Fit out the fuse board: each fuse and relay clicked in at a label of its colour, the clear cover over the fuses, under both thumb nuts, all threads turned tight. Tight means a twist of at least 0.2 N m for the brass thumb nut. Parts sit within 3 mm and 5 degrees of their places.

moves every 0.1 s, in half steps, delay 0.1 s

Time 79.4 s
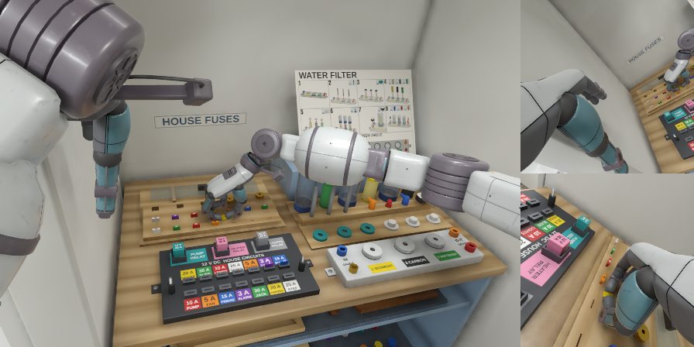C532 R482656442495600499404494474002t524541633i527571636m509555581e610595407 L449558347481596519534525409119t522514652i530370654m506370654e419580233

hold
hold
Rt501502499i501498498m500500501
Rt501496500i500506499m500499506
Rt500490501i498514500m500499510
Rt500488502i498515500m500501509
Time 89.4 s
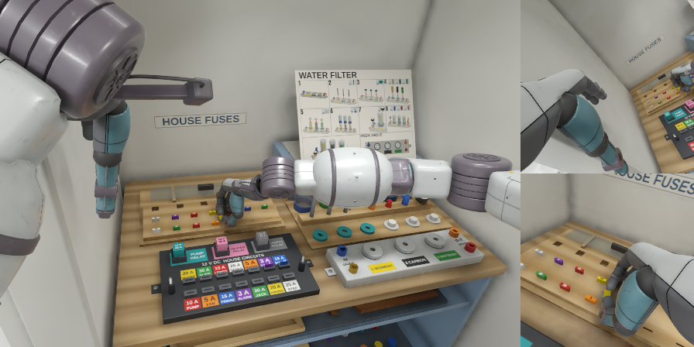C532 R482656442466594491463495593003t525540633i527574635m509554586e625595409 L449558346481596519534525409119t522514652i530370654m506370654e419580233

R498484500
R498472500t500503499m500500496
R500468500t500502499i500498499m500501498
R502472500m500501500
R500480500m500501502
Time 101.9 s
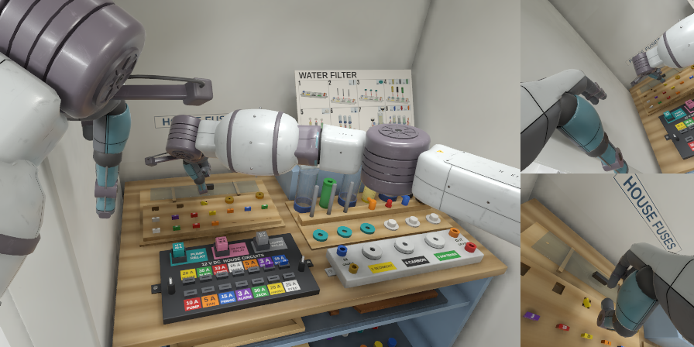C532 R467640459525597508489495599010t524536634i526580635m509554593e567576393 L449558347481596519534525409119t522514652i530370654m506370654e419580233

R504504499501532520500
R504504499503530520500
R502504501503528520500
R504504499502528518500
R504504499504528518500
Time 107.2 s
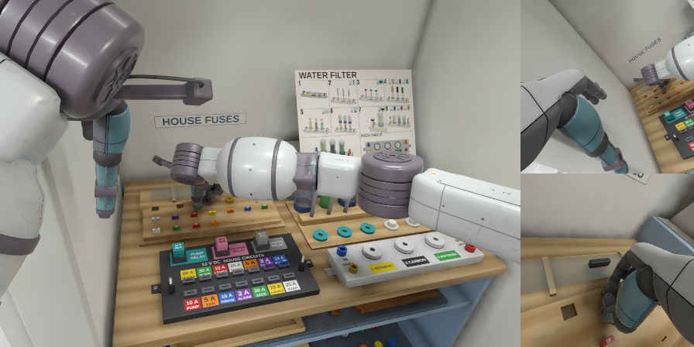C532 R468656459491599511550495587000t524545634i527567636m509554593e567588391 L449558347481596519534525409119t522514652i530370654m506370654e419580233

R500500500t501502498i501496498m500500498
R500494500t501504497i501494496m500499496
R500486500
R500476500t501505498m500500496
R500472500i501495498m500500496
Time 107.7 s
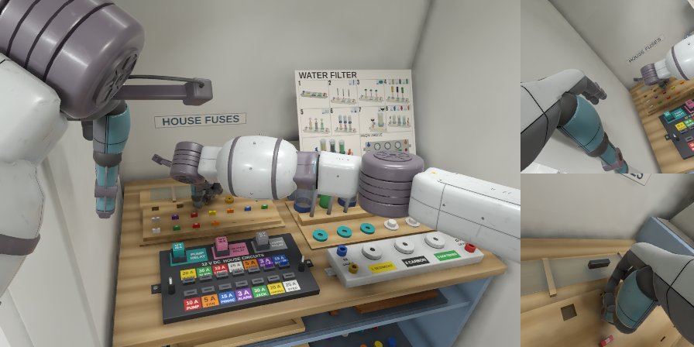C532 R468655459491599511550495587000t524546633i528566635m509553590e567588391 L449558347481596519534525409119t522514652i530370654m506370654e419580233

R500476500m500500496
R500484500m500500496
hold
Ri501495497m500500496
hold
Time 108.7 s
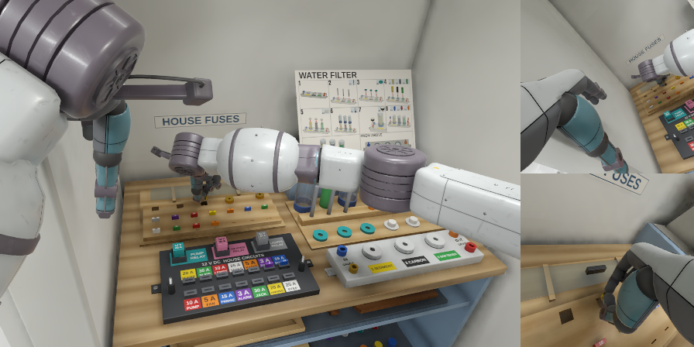C532 R468650459492599510548495588000t524546633i528566636m509555580e568585392 L449558347481596519534525409119t522514652i530370654m506370654e419580233

R502470456502486500500e534482525
R500472430501482498500t502513494i503487492e538488524
R502480411501480498500e540496522
R502486395501480498500e535500519
R503488388501480498500t502514493i503485491m500500499e528500514
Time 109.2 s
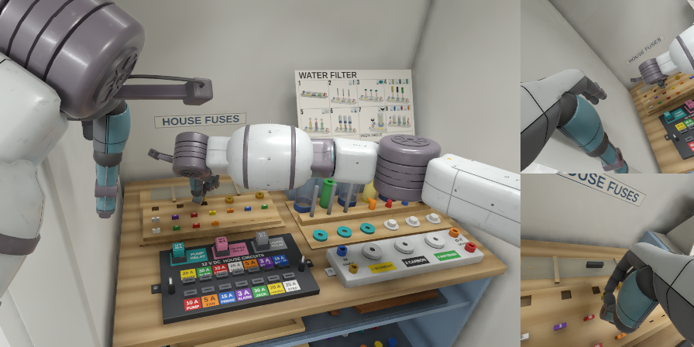C532 R468643446491599512536492593000t524546633i527566636m509556580e577582398 L449558347481596519534525409119t522514652i530370654m506370654e419580233

R502496385500478498500e523504511
R502498383500478498500e514504507
R502504383499478496500e507506503
R502506383501478496500e500506498
R501510387501478498500e495508495
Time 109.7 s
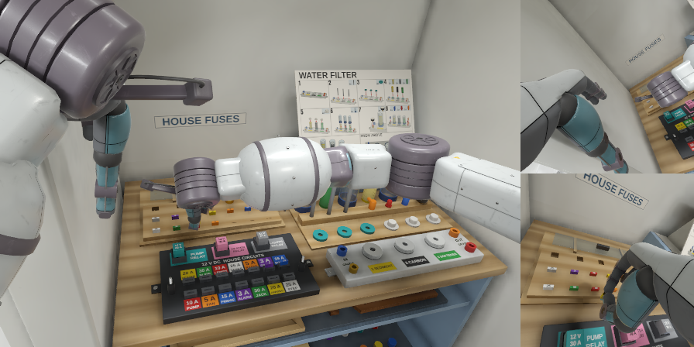C532 R468641417490599512518490598000t524546634i528566636m509555579e582583401 L449558347481596519534525409119t522514652i530370654m506370654e419580233

R502514391501478498500e492510494
R501520405500478498500e492512494
R500520420500480498500e490510494
R500524438500482498500
R500526455501484498500
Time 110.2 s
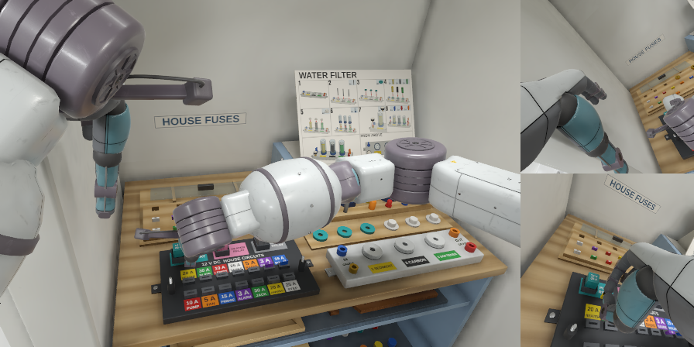C532 R468645392489599512499488599000t524546634i528566636m509555579e581585400 L449558346481596519534525409119t522514652i530370654m506370654e419580233

R500524475501486498500
R501522487500488498500
hold
hold
hold
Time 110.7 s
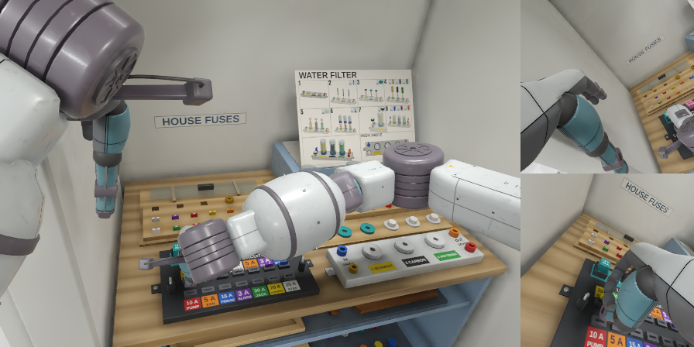C532 R468650385489599512487487598000t524546634i528566636m509555579e581588399 L449558347481596519534525409119t522514652i530370654m506370654e419580233

hold
R498504500501504496500
R498504500503510493500
R498506499503508493500
R500506498
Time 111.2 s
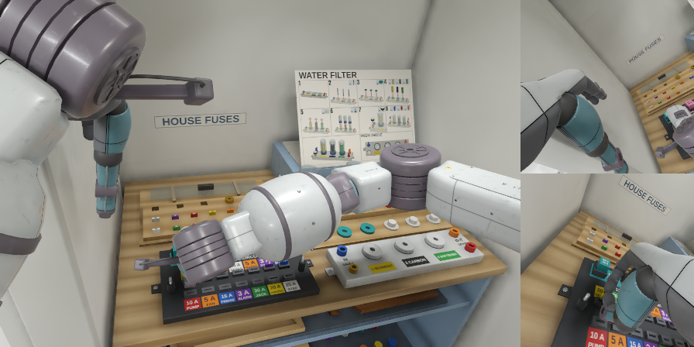C532 R468650385492599513491487599000t524546634i528566636m509555579e580588398 L449558347481596519534525409119t522514652i530370654m506370654e419580233

R502506500t503514493
R502504500
hold
R500504500
hold
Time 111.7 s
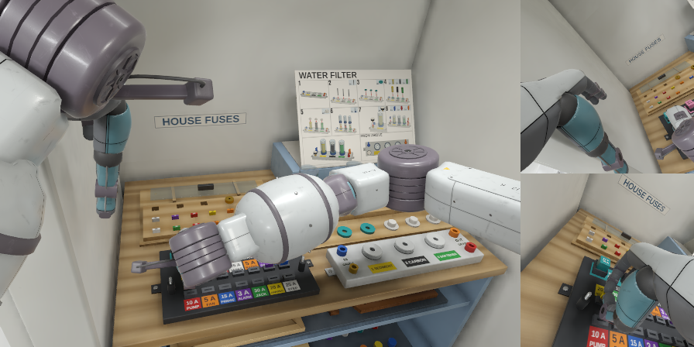C532 R468651385493599513491486599000t524546634i529566636m509555579e578588398 L449558347481596519534525409119t522514652i530370654m506370654e419580233

hold
R500506498
R500510498
R500514498e498502499
R500518498e497504497
R500522498e497508497
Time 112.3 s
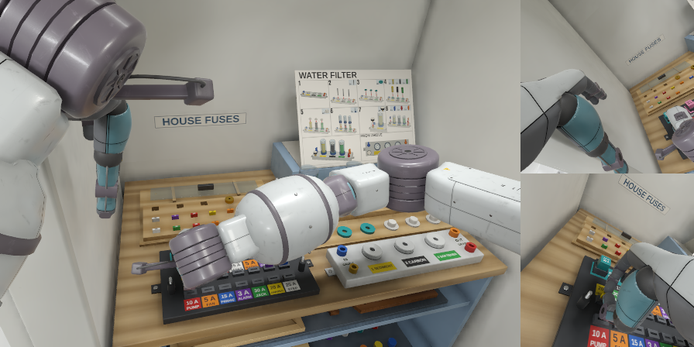C532 R468652385493599513491486599000t524546633i529566636m509555579e578588398 L449558346481596519534525409119t522514652i530370654m506370654e419580233

R500526498e497512497
R500526498e497512497
R498524499t502514493
hold
hold
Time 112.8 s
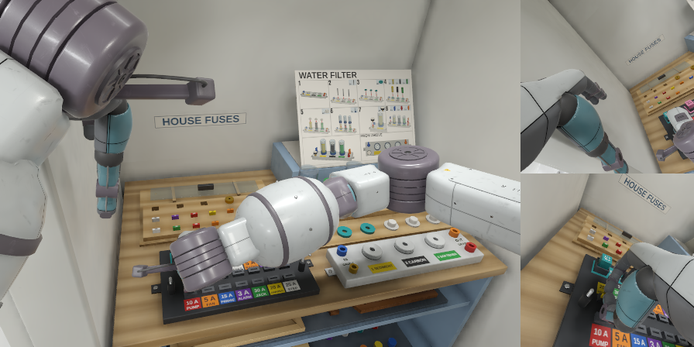C532 R468653385493599513491486599000t524547633i529566636m509555579e578589397 L449558346481596519534525409119t522514652i530370654m506370654e419580233

hold
R498516500t501507497i501492496
R498510500t501500500i500499500
R498506500t500499500i500501500
R498502500t500499500
R500500500t500498500i500502500
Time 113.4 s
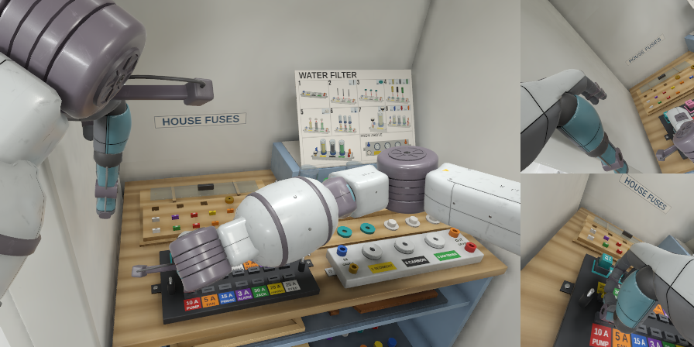C532 R468653385493599513491487599000t524546632i529567635m509555579e578589397 L449558346481596519534525409119t522514652i530370654m506370654e419580233

R500496500
R500486500t500494500i499506500m500500501
R499474502499498502500t500491501i498510500m500499506
R495464515497494503500m500500507e513476511
R491458531497494503500t500496501m500500507e516470515
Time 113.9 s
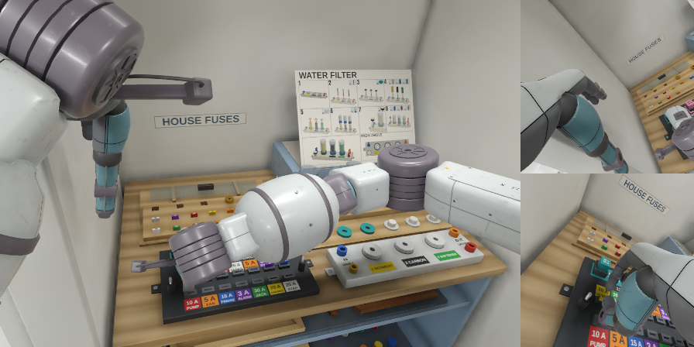C532 R468650385492599512490487599006t524539633i527575635m509555582e578588398 L449558346481596519534525409119t522514652i530370654m506370654e419580233

R482460557497494503500t501500500i499502500m500500507e520470516
R473470578495492503500m500499506e520476514
R465480598495492503500t500501500m500499505e519480512
R463490605495492503500e514490509
R465502605497492505500e510498506
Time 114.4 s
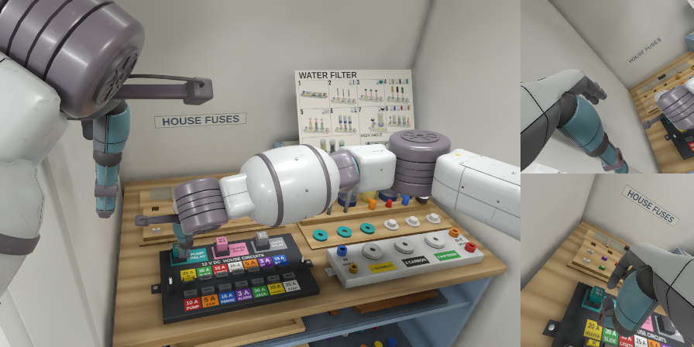C532 R462642403490599508484491598008t524537633i526578635m509554592e583581401 L449558346481596519534525409119t522514652i530370654m506370654e419580233

R466510600497492505500e507504503
R469520587497492507500e504510499
R474528574496492507500e501516498
R481536552497492505500
R490538535497492505500
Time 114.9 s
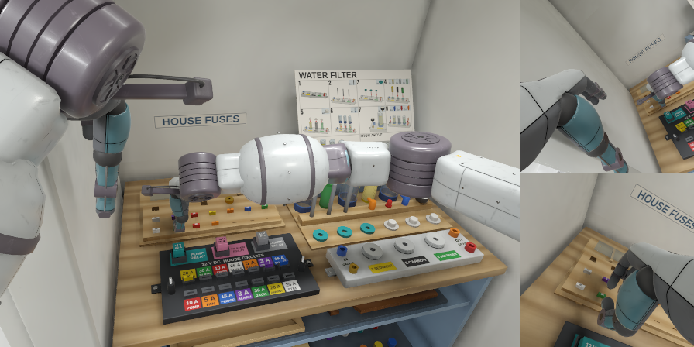C532 R454646425486599503478494597008t524538633i526579636m509554593e583582401 L449558347481596519534525409119t522514652i530370654m506370654e419580233

R493534516
R498524509499496504500
R500514500
hold
R500502498
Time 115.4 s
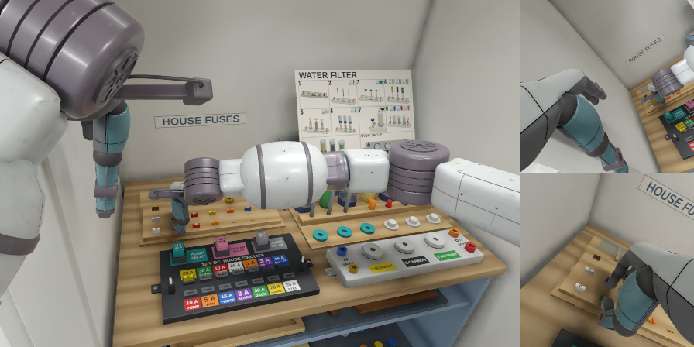C532 R453652428484599501474495596008t524538633i526579636m509554593e584586401 L449558347481596519534525409119t522514652i530370654m506370654e419580233

hold
Rt500502500i500498500
R500508500t500505500i501495500
R500516500
R500516500t500504500i501495500
R500510500t500503500i500495500
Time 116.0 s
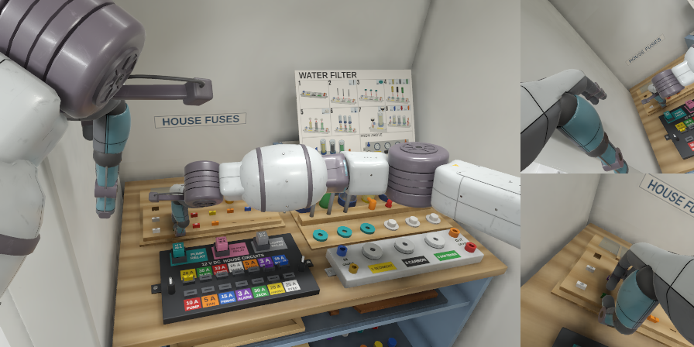C532 R453654428484599501474495596002t524542633i527574636m509554593e584588401 L449558346481596519534525409119t522514652i530370654m506370654e419580233

Rt500503500i500495500
Rt500503500i500495500
Rt500504500i501495500
Rt500504500
Rt500500499i500499499
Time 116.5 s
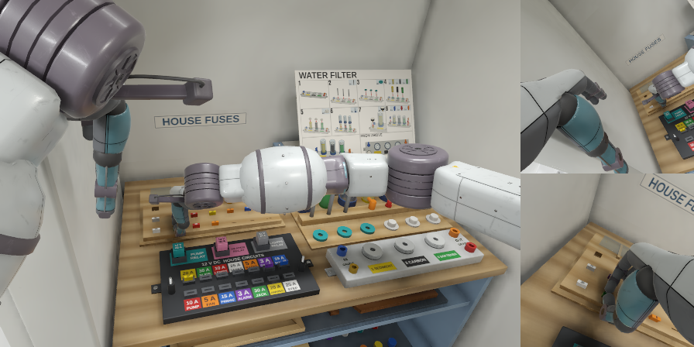C532 R453655428484599501474495596000t524546634i528567636m509554593e584588400 L449558346481596519534525409119t522514652i530370654m506370654e419580233

Rt500501498i500498498m500500499
Rt501502498i501497498m500500497
Rm500499496
Rt501504499i501496499m500500496
R500492500i500496498m500500496
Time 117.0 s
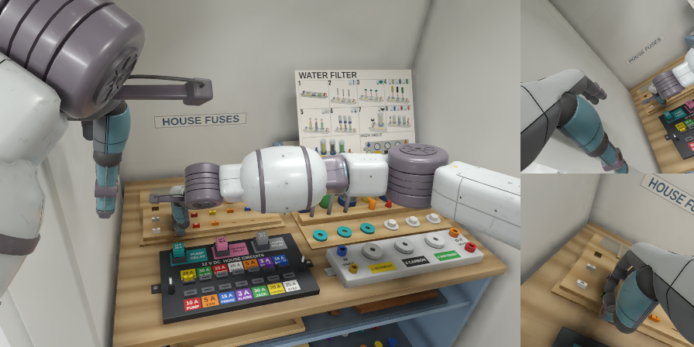C532 R453655428484599501474495596000t524546633i528566635m509553589e584588400 L449558347481596519534525409119t522514652i530370654m506370654e419580233

R500482498498500500500t500505498i500495498e499484504
R503466493t501506497i501494497m500501498
R510458483498502499500t501507497
R523456466i501493496m500501499
R533458449498502500500t501508496m500500499
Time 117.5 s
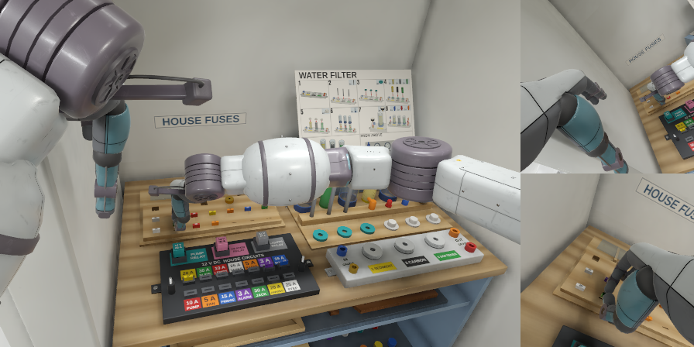C532 R454648426484599500475496597000t524546633i528566636m509555586e585585402 L449558347481596519534525409119t522514652i530370654m506370654e419580233

R542466433498502500500t501509496i501492496m500500498e533484517
R549476419496502499500e532486515
R554486412t502510495i502491495e529494512
R554494412496502499500e527504508
R551506417496504499500t502511494i502490494m500500499e522510505
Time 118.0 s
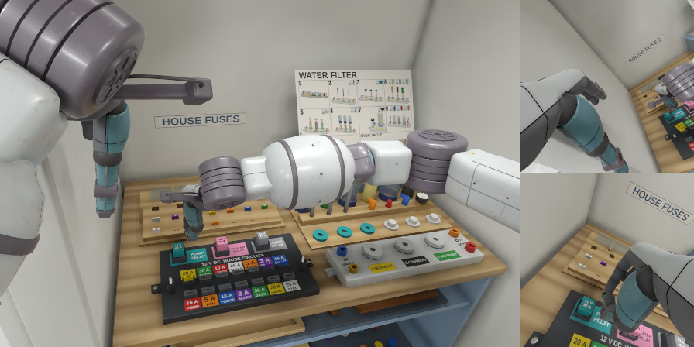C532 R466641407483599499476497597000t524546634i528566636m509555584e593582405 L449558347481596519534525409119t522514652i530370654m506370654e419580233

R546514424e515514503
R540520435497502497500t502512493i502489493m500500498e513518501
R533524445497502497500e506520499
R524530460t502513493i503488493m500501498e503520497
R516532474498502499500e503518497
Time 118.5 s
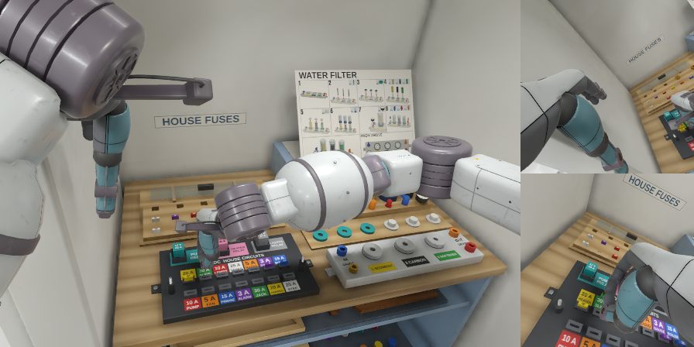C532 R476645390484599497479499598000t524546634i528566636m509555582e598586406 L449558347481596519534525409119t522514652i530370654m506370654e419580233

R507528486496502499500t502514492i503487492m500501498
R503520493
Rt502515492i503486491
R500504500
hold
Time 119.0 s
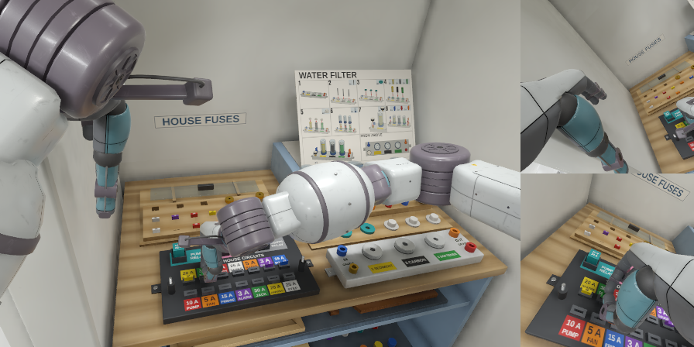C532 R477650387484599496480501598000t524546634i528566636m509556580e598589406 L449558347481596519534525409119t522514652i530370654m506370654e419580233

hold
R500502500504498501500
R500506500506494501500
R500508500
R500510500502498500500
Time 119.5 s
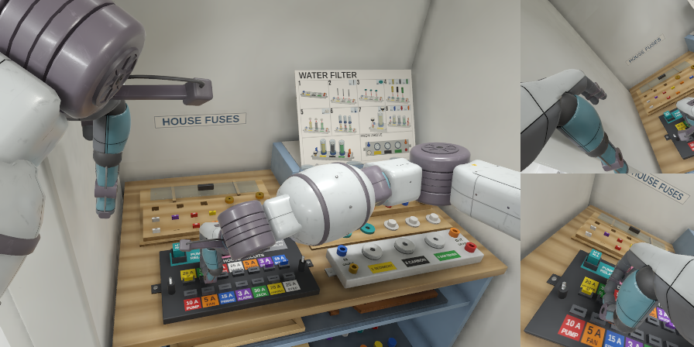C532 R477651387484599498477498597000t524546634i528566636m509556580e599589406 L449558347481596519534525409119t522514652i530370654m506370654e419580233

R500514500
R500520500
R500524500
R500526500
R498528500
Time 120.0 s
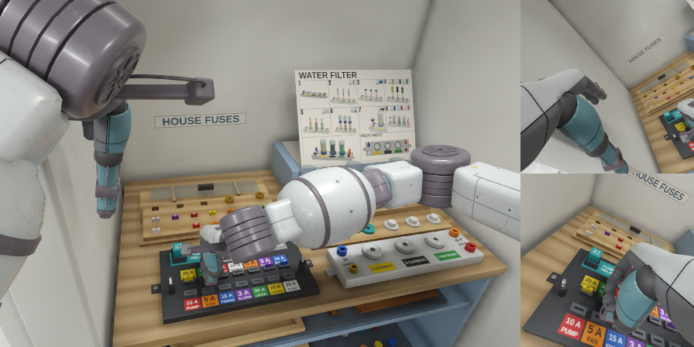C532 R478652387484599499477497597000t524546633i528566635m509556580e599590405 L449558346481596519534525409119t522514652i530370654m506370654e419580233

R496528499e495506497
R498524499
hold
hold
R498516499t501508497i501492496
R498510499t500500501i500499500
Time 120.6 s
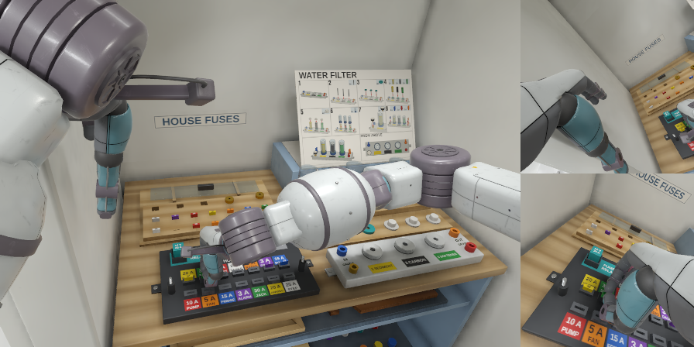C532 R477653387483599499478497597000t524546633i528567635m509556580e599591405 L449558346481596519534525409119t522514652i530370654m506370654e419580233

R498506500t500499500i500501500
R498502500
R500500500t500498500
R500496500t500498500i500502500
R500486500t500494500i499505500m500500501
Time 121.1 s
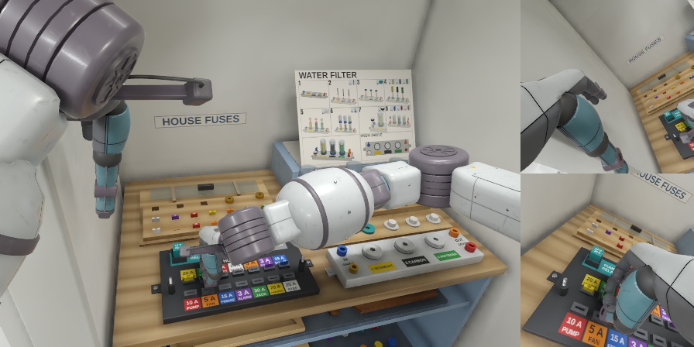C532 R477653387484599498477498597000t524545633i528567635m509556580e598591405 L449558346481596519534525409119t522514652i530370654m506370654e419580233

R499476502t500491500i498511500m500499506
R497464513502498500500t500493500m500500507e501474506
R493458530t500497501m500500507e502468508
R484458557t501501501m499500507e506466509
R479468579m499499506e508474508
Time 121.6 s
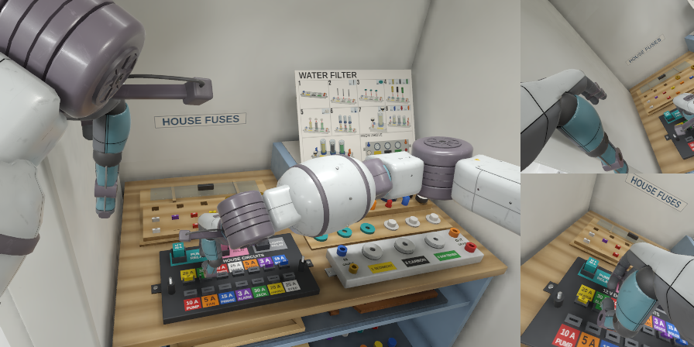C532 R476645391484599499476497597010t524537633i526578635m509555587e599586406 L449558346481596519534525409119t522514652i530370654m506370654e419580233

R473478598500498502500t500501500e508478506
R471490607502498501500e503486503
R471502607m500500501e498494500
R472512601e493502497
R475522588502498501500e491508496
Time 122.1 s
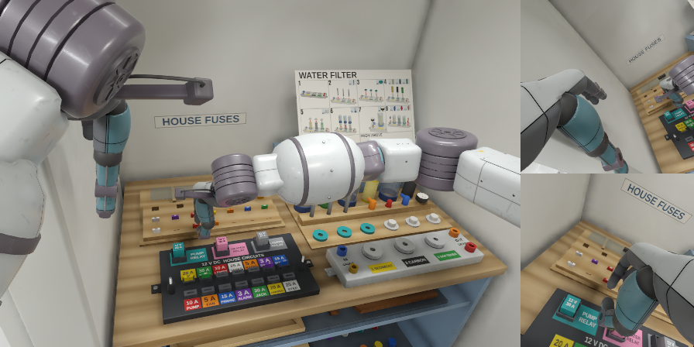C532 R470642416485599499475497597008t524538633i526579635m508554592e599581407 L449558347481596519534525409119t522514652i530370654m506370654e419580233

R480528574e493512496
R485536553502498501500e490516494
R489538533
R493532516
R499526506502500501500
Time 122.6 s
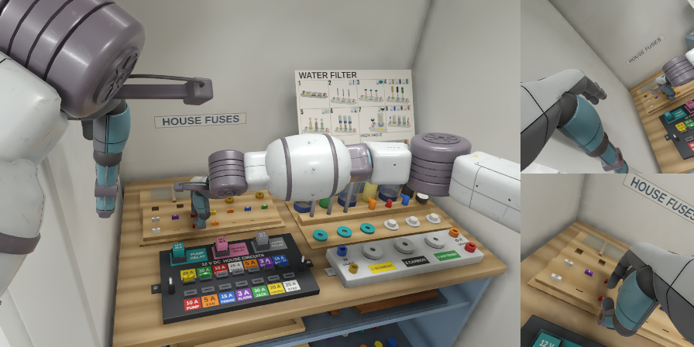C532 R466650431485599500474496596008t524538633i526579635m508554593e597584406 L449558347481596519534525409119t522514652i530370654m506370654e419580233

hold
hold
hold
hold
R500510498t500501500i500498500
R500516498t500505500i501495500
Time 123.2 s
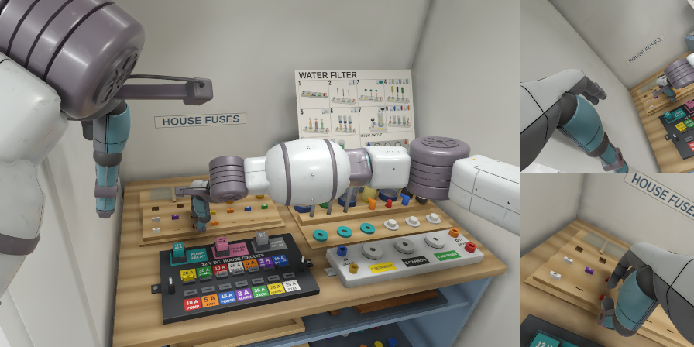C532 R466652431484599501474495596008t524538633i526579635m508554593e597586406 L449558347481596519534525409119t522514652i530370654m506370654e419580233

R500518500
R500510500i501495500
R500504500t500503500i500495500
Ri500495500
Rt500503500i500495500
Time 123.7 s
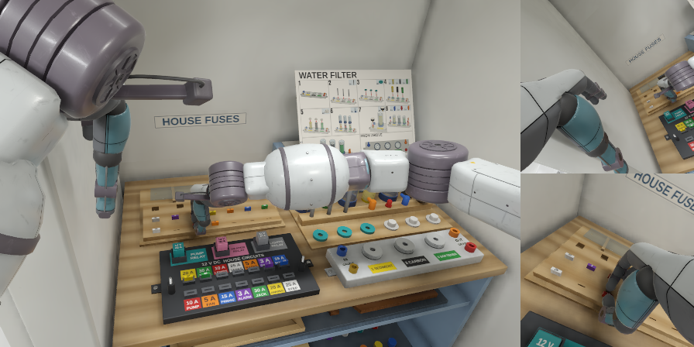C532 R466655431484599501474495596000t524543633i527573635m508554593e596588405 L449558347481596519534525409119t522514652i530370654m506370654e419580233

Rt500504500i501495500
Rt500504500i501495500
Rt500504500
Rt500501499i500499499
Rt500502498i500497498m500500498
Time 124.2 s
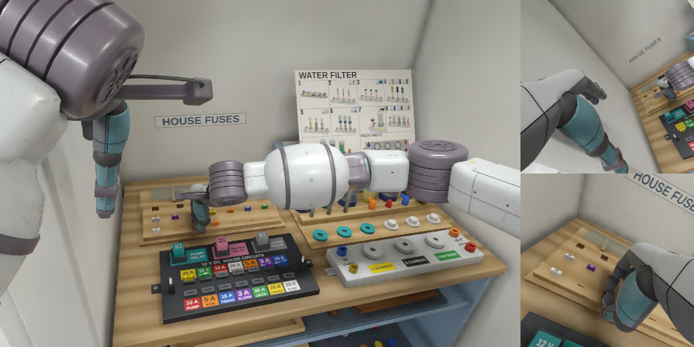C532 R466654431484599501474495596000t524547634i528567636m508554593e596588405 L449558347481596519534525409119t522514652i530370654m506370654e419580233

R500502500t501502498m500500496
R500492500t501504498i501495498
R501478498m500500497
R506462488498502500500t501505498m500500498e506476507
R513452475t501506497i501495497m500500498e510470510
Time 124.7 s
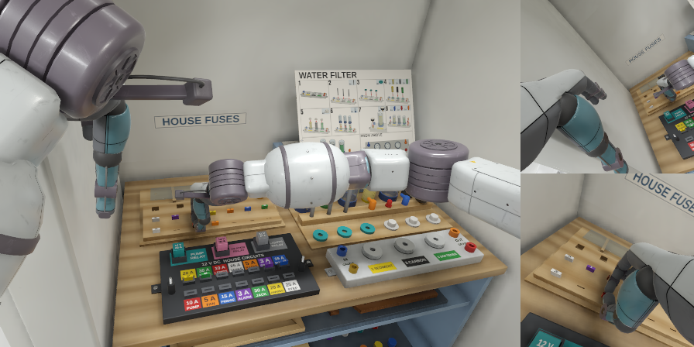C532 R466653431484599501474495596000t524546633i528566636m508554589e597587405 L449558347481596519534525409119t522514652i530370654m506370654e419580233

R526452451498502499500i501494496m500500498e519474512
R537458430498502499500e527482512
R545470412496502499500t501508496i501493496m500500498e529490510
R549480402496504499500e528496508
R551496400t501509496i501492496m500500498e524506505
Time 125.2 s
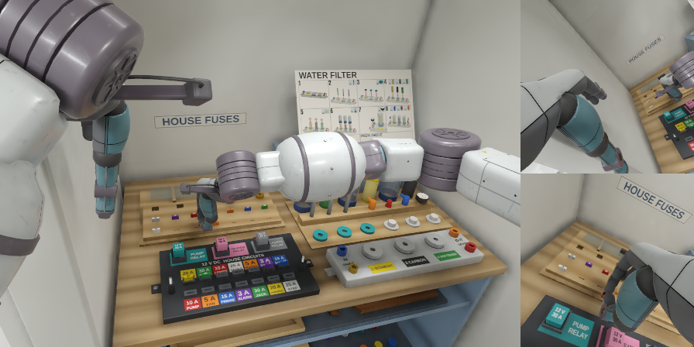C532 R473642418484599500476496597000t524546633i528566636m508555586e602581408 L449558347481596519534525409119t522514652i530370654m506370654e419580233

R549508402496502499500i502491495e519512502
R544516414496502499500t501510495m500500498e512516499
R537522428495502497500e506518499
R527532447495502497500t501511495i501490494e501522498
R518534463t501511494i501489493m500500499
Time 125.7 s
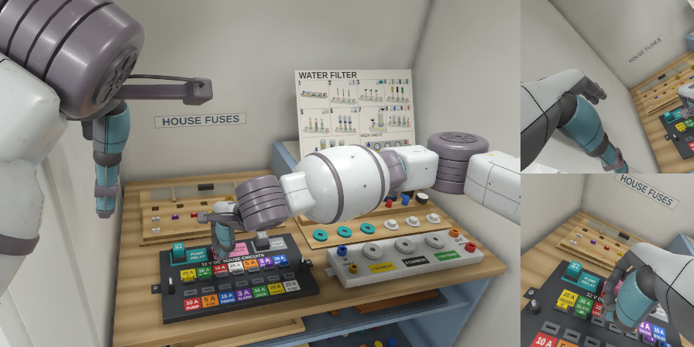C532 R484643395483599498478499598000t524547634i529566636m508555583e607584409 L449558346481596519534525409119t522514652i530370654m506370654e419580233

R510530481498502499500t502512494i502488493m500500498
R504524493
Rt502513493i503487492m500501498
R500506500
Rt502515492i502486491
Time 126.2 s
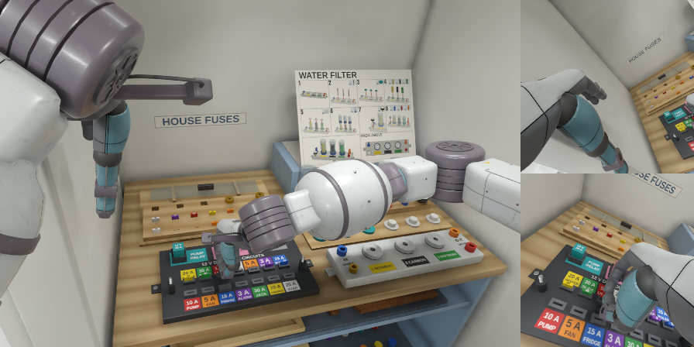C532 R486650390484599496480501598000t524547634i528566636m508555581e607589408 L449558347481596519534525409119t522514652i530370654m506370654e419580233

hold
hold
R500502500500496498500m500500498
R500504500501494498500
R500508500501494498500
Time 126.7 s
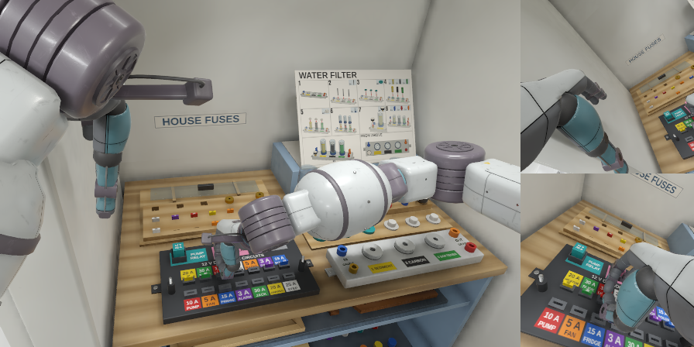C532 R486650390485599496479501598000t525547634i530566636m508556580e608589408 L449558347481596519534525409119t522514652i530370654m506370654e419580233

R500510498
R500514500
R500518500
R498524499
R498528499e500508498
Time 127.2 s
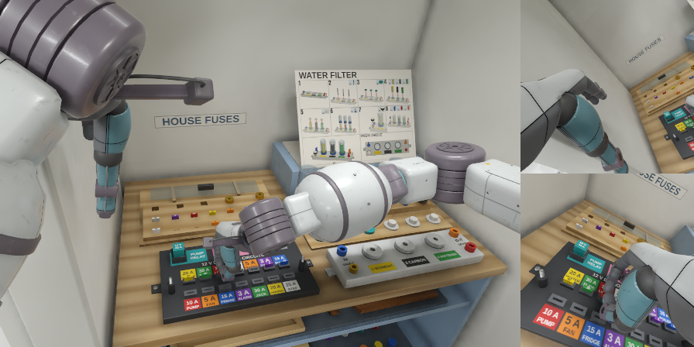C532 R487652390485599496476500597000t524547634i530566636m508556579e608589408 L449558346481596519534525409119t522514652i530370654m506370654e419580233

R498530500
R498530500
hold
R496528499
hold
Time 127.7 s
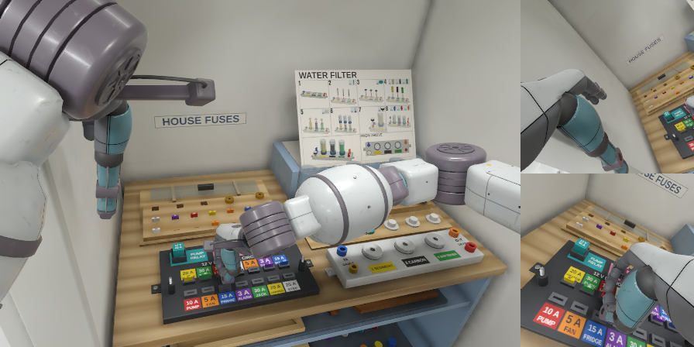C532 R486653389485599496476500597000t524546633i530566635m508556579e608590408 L449558346481596519534525409119t522514652i530370654m506370654e419580233

hold
R498516500t501508497i500492496
R498510500t500499500i500499500
R498506500i500501500
R498502499t500499500
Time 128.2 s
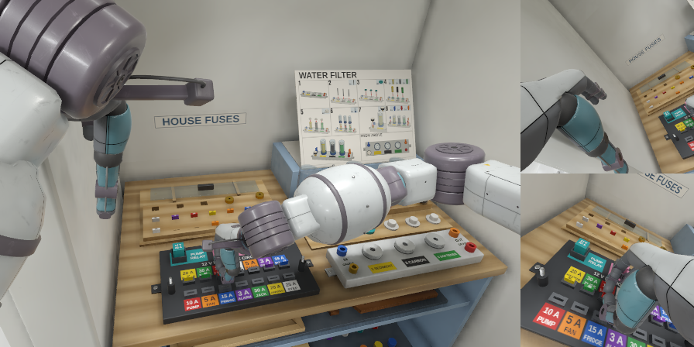C532 R486653390486599496476500597000t524545632i530566635m508556579e607590408 L449558346481596519534525409119t522514652i530370654m506370654e419580233

R500500498t500499500i500502500
R500496498t500498500i500502500
R500486500t500495500i500506500m500500501
R500476502t500492500i498511500m500499506
R497464515500500502500t500493501m500498509e503474505
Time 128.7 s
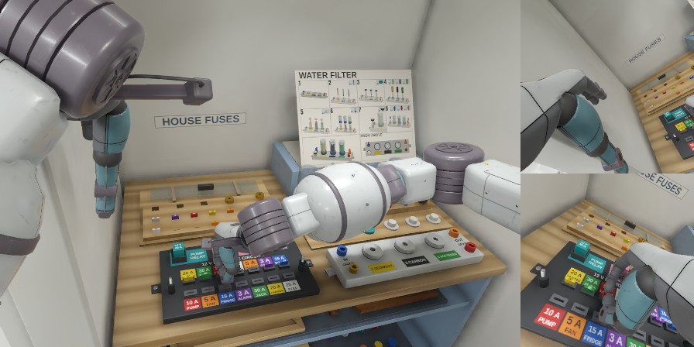C532 R486651389486599496476500597001t524542632i530570635m508556579e607590408 L449558346481596519534525409119t522514652i530370654m506370654e419580233

R495458532502500501500t500497501i497506501m500498509
R489458558m500500508
R485470579502498500500t500501500e512476507
R480480601i499500500m500501504e512478507
R478490610502498501500e510482506
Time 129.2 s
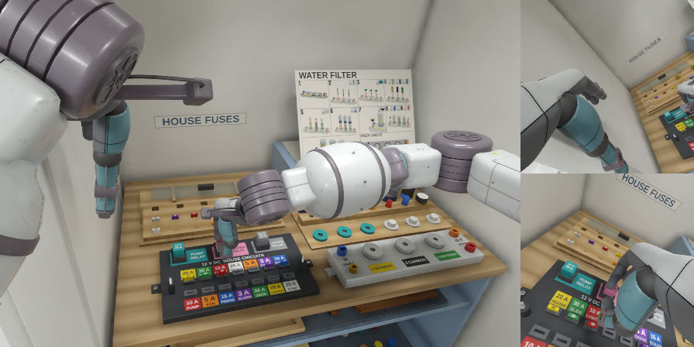C532 R484642403485599498475499597008t524538633i527578636m508554591e609583409 L449558346481596519534525409119t522514652i530370654m506370654e419580233

R480502607e507494503
R481510603e502500500
R484520590504500501500e500508498
R486528575505498503500e497512497
R490536554e497516497
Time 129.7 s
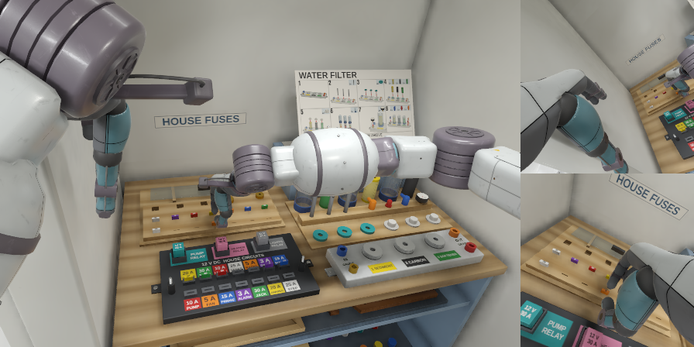C532 R479644428485599499474497597008t524538633i526578636m508554593e610581410 L449558347481596519534525409119t522514652i530370654m506370654e419580233

R494536536
R498536517502500501500
R497524507
R498512500502500501500
R500506498
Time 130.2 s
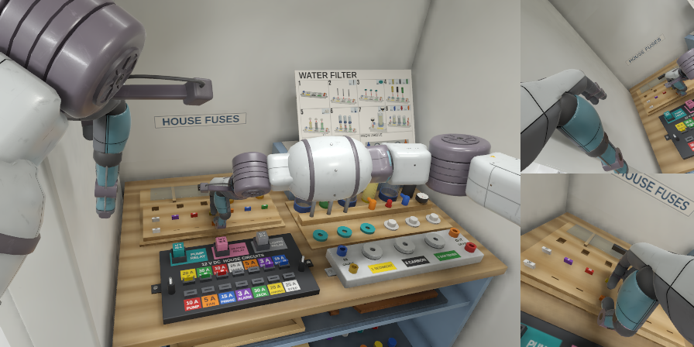C532 R478652435484599500474496596008t524538633i526578636m508554593e609585409 L449558347481596519534525409119t522514652i530370654m506370654e419580233

hold
hold
R500508500t500501500i500498500
R500516500t500505500i501495500
R500516498i501495500
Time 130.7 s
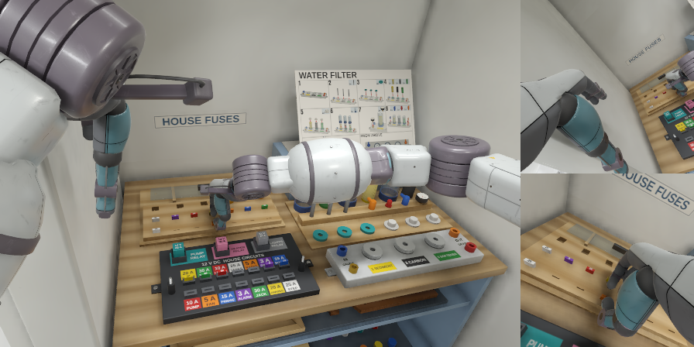C532 R478653435484599501474495596007t524538633i526578636m508554593e609586409 L449558347481596519534525409119t522514652i530370654m506370654e419580233

R500510500i501494500
R500504500t500503500i500495500
Ri500495500
Rt500503500i500495500
Rt500504500i501495500
